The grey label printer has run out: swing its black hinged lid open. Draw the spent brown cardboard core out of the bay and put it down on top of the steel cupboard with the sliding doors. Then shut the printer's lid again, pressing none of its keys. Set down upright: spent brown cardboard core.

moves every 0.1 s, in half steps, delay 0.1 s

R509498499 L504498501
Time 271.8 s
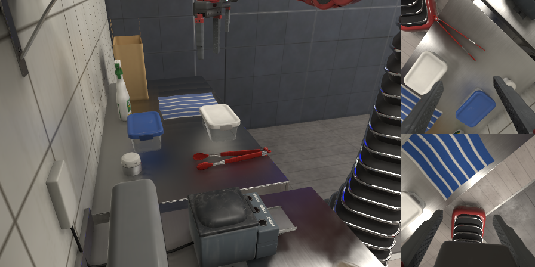C528 R521559599500600499552500585080e573492600 L502555465500600500447500415080e540493497

E510490
R506500500 L504498501 E536466
R509500499 L503498497 E569433
R510500497 E598405
E610394
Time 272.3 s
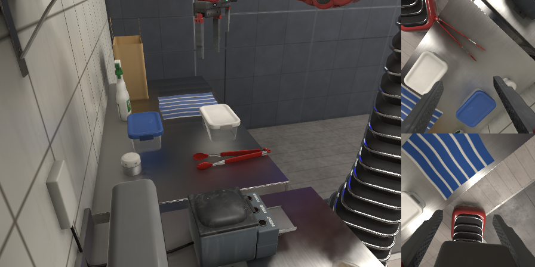C528 R522559599500600500553500585080e572492600 L502555465500600500447500415080e540493497

E600404
E570433
R507498501
R507498502 L505498503
hold
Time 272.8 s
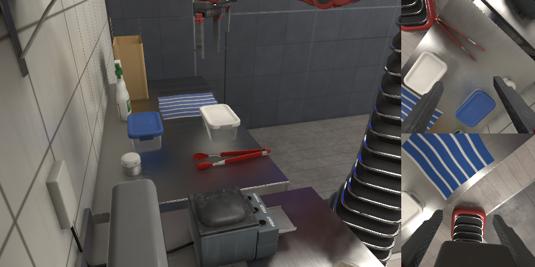C528 R522560599500600499552500585080e572492600 L502555465500600500447500415080e540493497

hold
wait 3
R508504501 L504504502
R508514501e489518493 L504514502e493516498
R508528501e489534493 L504528502e493530498
R506544501e492548493 L503542500e493544498
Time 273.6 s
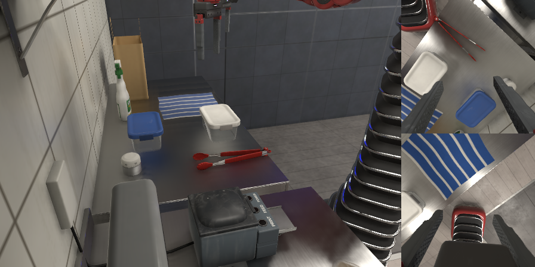C528 R522561599501600499553500585080e572495600 L502556465500600500447500415080e540495497

R504556502e492550493 L503556500e493550498
R506556501e492546493 L504556499e495550496
R508550501e492544493 L506550501e493548498
R508542501e492540493 L509544498e494546495
R507540502e491538492 L508542497e494544495
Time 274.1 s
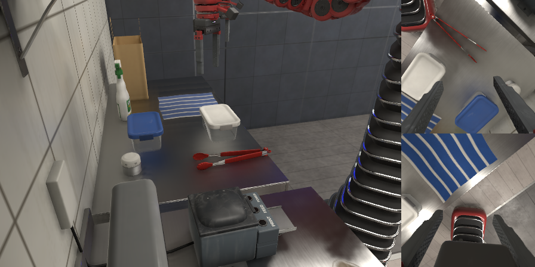C528 R522573599500600499553500585080e572507600 L502568466500600499447500415080e540506497

R506544501e491540492 L508546497e494548495
R506546501e491542492 L506546498e494546495
R507544499e492542493 L507544499e494546495
R507542502e492540493 L507542499e494542495
R507544502e492540493 L507544499e494546495
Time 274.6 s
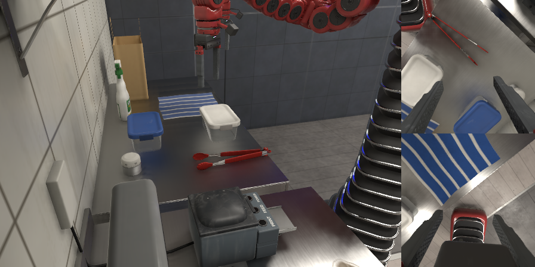C528 R522583599500600499552500585080e572517600 L502578465500600500447500415080e540516497

R507546502e491542492 L506546498e494546495
R507550499e491546492 L504552499e494552495
R507552499e492550493 L504554499e492554496
R507548499e492546493 L504548502e493550498
R507544502e492542493 L506542501e493544498
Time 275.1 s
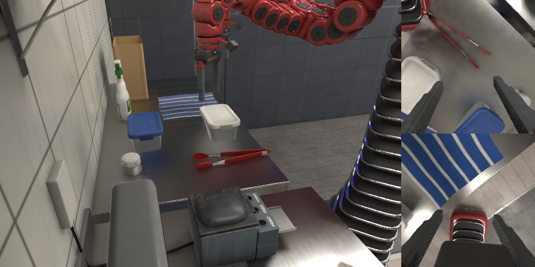C528 R522593599500600499552500585080e572527600 L502589465500600500447500415080e540527497

R507534502e491534492 L506534501e495536496
R506524501 L504524499e495528496
Le492514496
hold
hold
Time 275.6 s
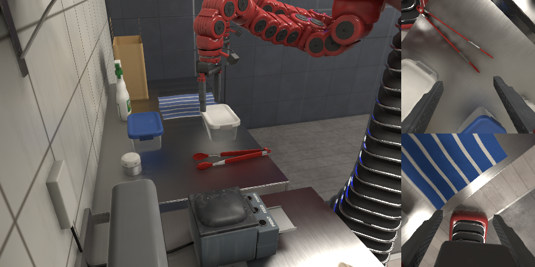C528 R521599599500600499552500585080e572532599 L503595465500600500448500415080e540533497

hold
hold
R508500501
L499494493498500504460
Re494498495 L492488471496502508460e494506482
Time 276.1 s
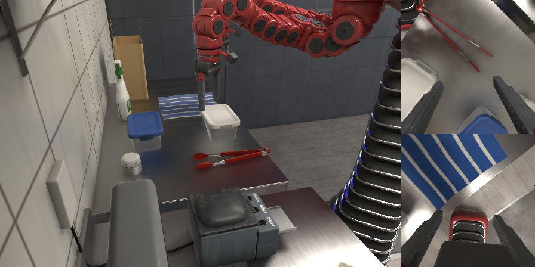C528 R522599599500600499552500585080e572533599 L502595465500600500447500415080e540533497

Re492496493 L484482444491502515460e493512468
Re494496492 L478476416486504518460e492516453
Re494496492 L473472397483506521474e495520441
Re492496493 L473468384480508523500e497516437
Re492498493 L475466377478510524500e501510436
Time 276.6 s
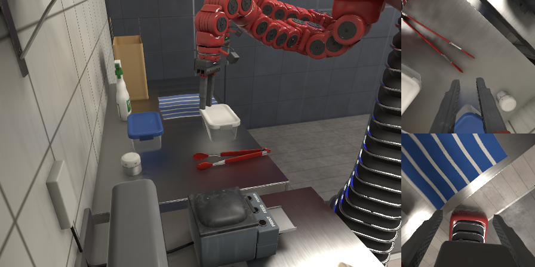C528 R522599599500600500552500585080e572532599 L497590450489599491446487417021e540536487

Re494500492 L481470375476512524500e507518434
Re494500492 L487474373474516522500e511520433
Re491498492 L493480371473518521500e516528429
L499486369472520519500e522532427
L509494371472524516500e531536425
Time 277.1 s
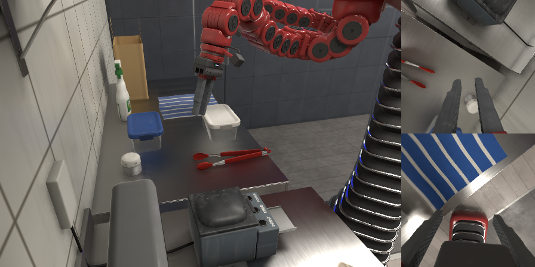C528 R522599599500600499553500585080e572532600 L493585422472593477441464428021e544539472

L517506372472526516500e540550421
L526518384475528514500e552572407
L532526391478528514500e568588392
L542538404481530512500e586596385
L551546415484532512500e602594387
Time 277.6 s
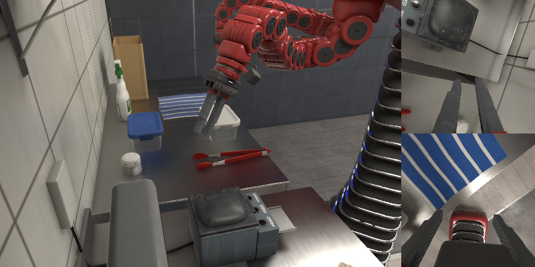C528 R522599599500600499552500585080e572532600 L497588396457584467433446448021e557554450

L563556428487534513500e620594394
L575560439488536517500e639596395
L584562455492536519500e654600401
L589558468494534525500e656600414
L589544484495530526500e646592437
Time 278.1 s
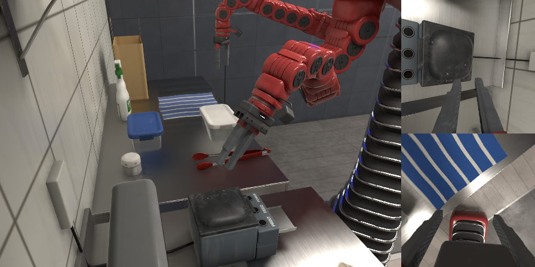C528 R522599599501600499552500585080e572532600 L511601381442576472429435472021e587574428

L585530495496526528500
L571512503497522525500
L559506505498518524500
L541500504498512517500
hold
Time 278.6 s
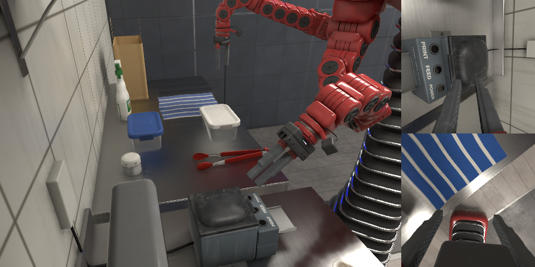C528 R522599599500600499553500585080e572532600 L526606380425563481438423485021e612586423

hold
hold
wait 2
L504498502
L506496501
hold
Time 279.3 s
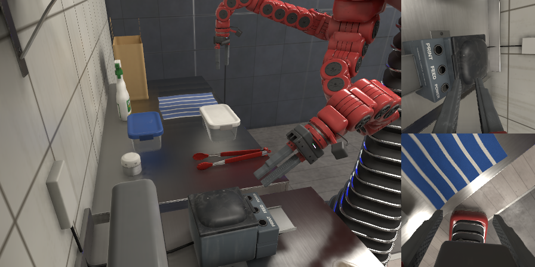C528 R522599599500600499552500585080e572532600 L528606380423561482440421486021e613587423

hold
hold
L501512504499500506500
L498528507499500508500
L492546509497500512500
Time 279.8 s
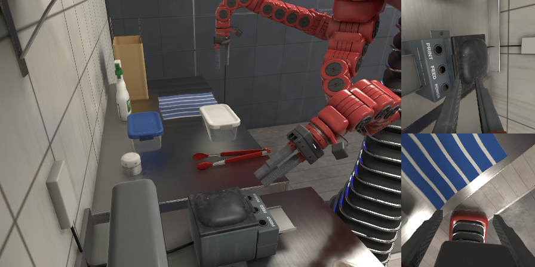C528 R522599599500600499553500585080e572532600 L528608380422560482442420487021e614589424

L489550509497500515500
L483546508495500516500
L482542506497500515500
L478528502
L477518500499500506500
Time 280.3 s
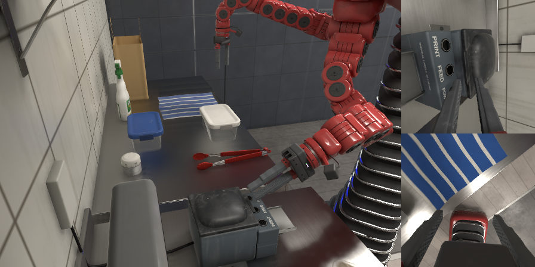C528 R522599599500600499553500585080e572532600 L524618382416551481450414489021e615601428

L479510499
L483504498
L490498497
L495494496
L499486498
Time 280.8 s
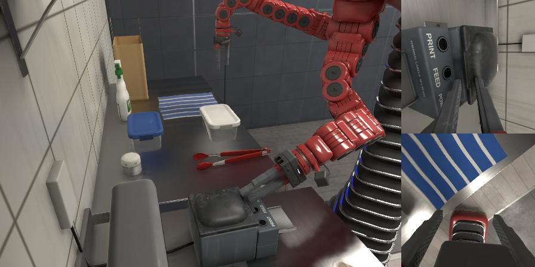C528 R522599599500600499552500585080e572532600 L520619381416550481451414488021e611601428

L502480499
L503472500
L503466500500498497500
L499448498501498494500
L493432498500496490500
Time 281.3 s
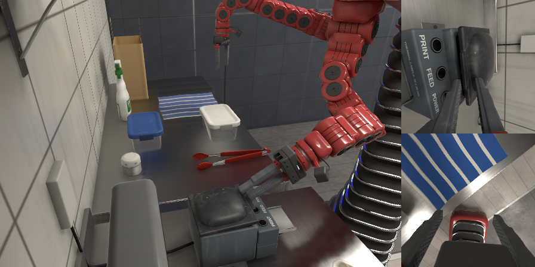C528 R522599599500600500552500585080e572532600 L519614381417552480449415488021e610597427

L482426496499494483500
L469418493497490480500
L453410488496488475500
L441412485495486474500
L425416482494486472500
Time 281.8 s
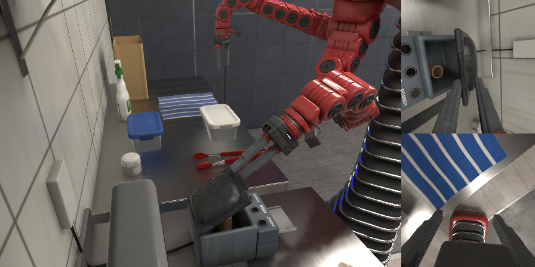C528 R522599599500600499552500585080e572532600 L511597379427564474438423486021e594579425

L414428481494486472500
L407446481494486472500
L404464484496488472500
L411480486495488474500
L417492488493492475500
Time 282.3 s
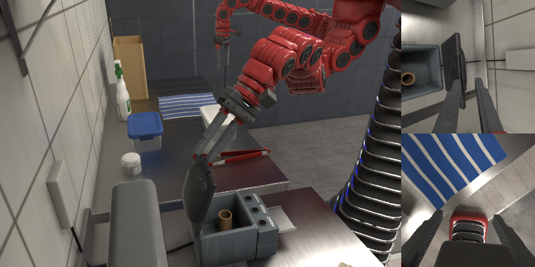C528 R522599600500600499552500585080e572532599 L492585374444575466426436481021e558554433

R506498498 L436500489491494479500e416410522
L454506493493496485500
L474506495495498491500
L486504498496500495500
L506496505
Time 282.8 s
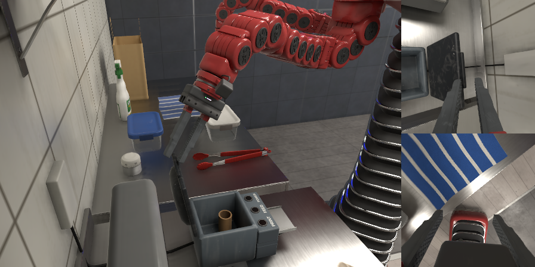C528 R522599599500600499553500585080e572532599 L481585372454580461419444481021e546538435

R507500502 L526486508
Re492500493 L551488513504494502500e508532519
Re492502493 L576496519510484503500e518544519
L590520524514474502500
L594546526518466501500
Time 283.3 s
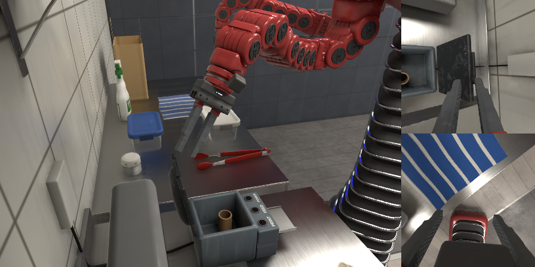C528 R522600599501600499552500585080e572532600 L491584375455580461422444473021e550546439

L585570525523464500500
R506498501 L575580525524462502500
L562586525524464502500e526558510
L552582521520466502500e526564500
L539572518517472502500e524564489
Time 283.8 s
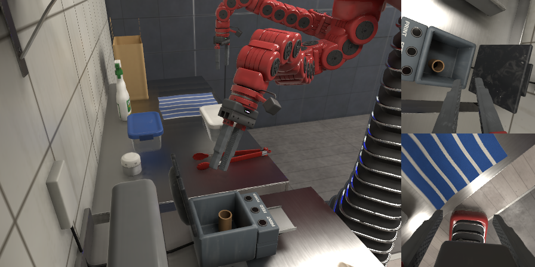C528 R522600599500600499553500585080e572533600 L506601380465586463433449445021e558560442

L531560514514478502500e522556483
L520542512511486501500e509538485
hold
hold
hold
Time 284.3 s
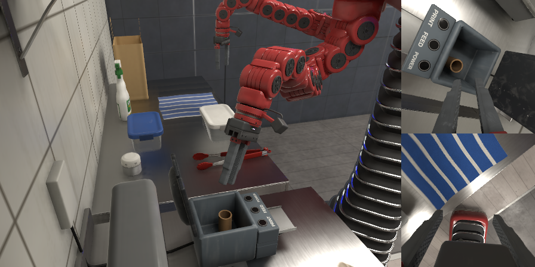C528 R522600599500600499553500585080e572533600 L509609382468588465440453435021e563567440

L504498502500500500500
L504498499
L502508493503500498500
L501522484509500493500
L498540478516500488500
L497552477518500484500
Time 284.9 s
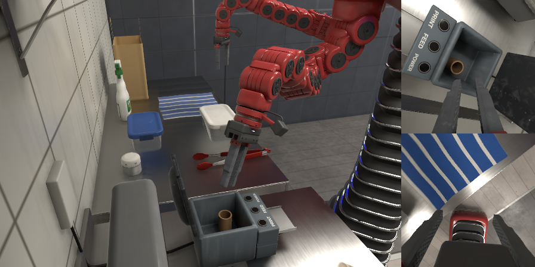C528 R522600599500600499552500585080e572533599 L509611380470590468439456434021e558565438

L497556482515500483500
L496552485510500487500
L497544490
L497536490
L498532494500500500500
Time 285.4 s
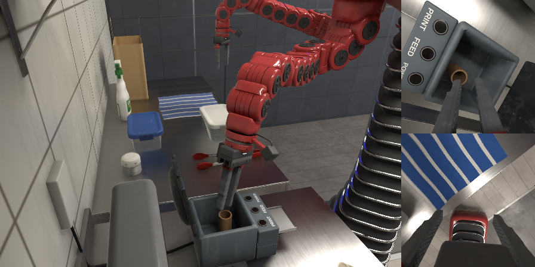C528 R522600599500600499553500585080e572533600 L507624376479595478436470430021e551558433

L499524496
L502522499
L500520497
L500524500
L503526500
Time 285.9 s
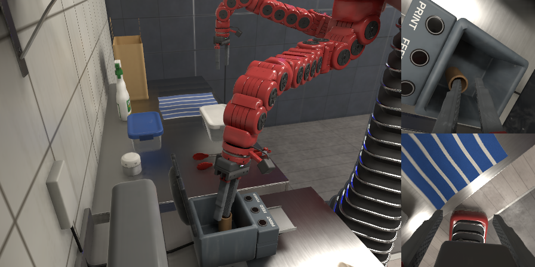C528 R522600599500600499552500585080e572533600 L506629375479595477436469430021e551558430

L502520503
hold
hold
hold
hold
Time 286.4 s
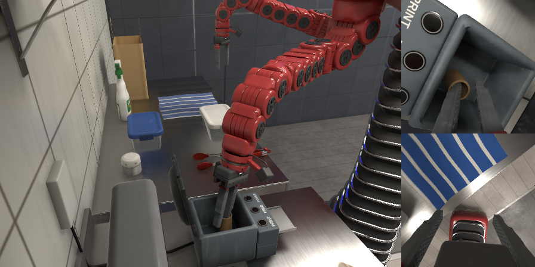C528 R522600599500600499552500585080e572533600 L506633374479595478436469430021e551559430

hold
L508496504
hold
hold
hold
L508496507500500500485
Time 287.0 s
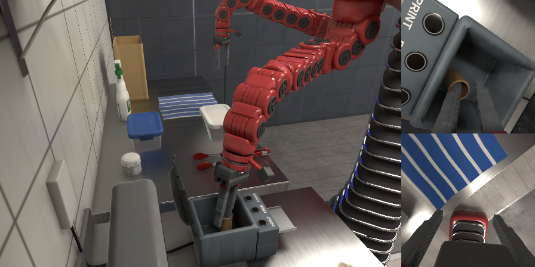C528 R522600599500600499552500585080e572533600 L506633374479595477436469430021e551559430

L511494511
L514492515
L515492516e495500516
L515494516
L513496513
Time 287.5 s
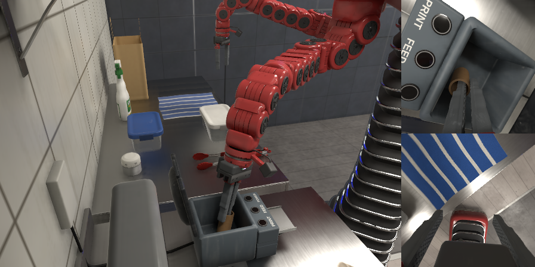C528 R522600599500600499552500585080e572533600 L508631376479595477436469430006e551559433

L510486510
L508472507502500499497
L505450506
L504432505
L505414506498500501506
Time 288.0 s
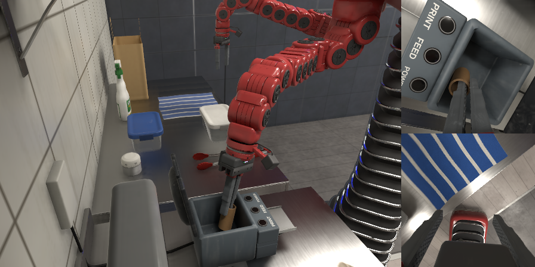C528 R522600599500600499553500585080e572533600 L509624377479595477435469430005e551556435

L506408511
L507414515
L507422515502500499500
L506438518
L506450518
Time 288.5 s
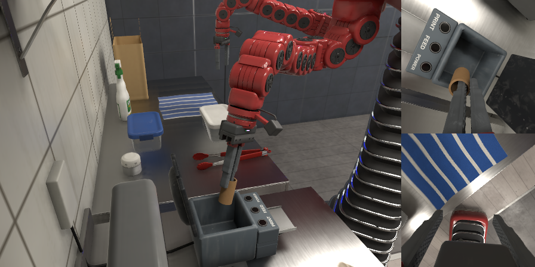C528 R522600599500600499552500585080e572532600 L509606380479595477435469430005e551549437

L505468514
hold
hold
hold
hold
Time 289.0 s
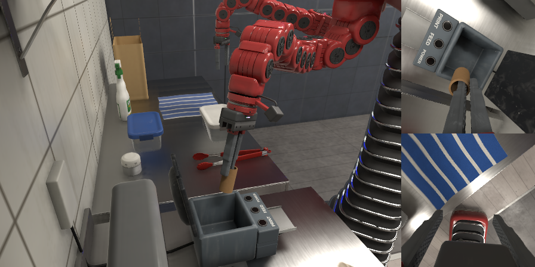C528 R522600599500600499552500585080e572533600 L509603382479595477435469430005e551547438

hold
hold
hold
L503500500
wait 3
L499496521502502499500
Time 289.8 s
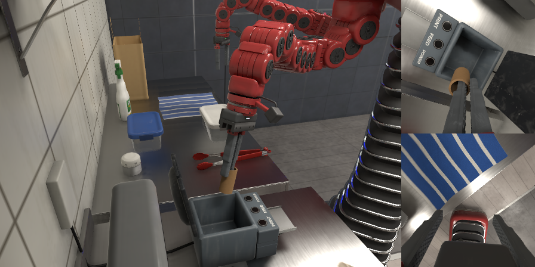C528 R522600599500600499552500585080e572533600 L509603381479595477435469430005e551547438

Re490496490 L493496546504506495500e476484528
L485498578508510491500e467478546
L477500601511514489500e460478556
Re489498493 L476504615513516487500e456474564
L473512622513516485500e455478566
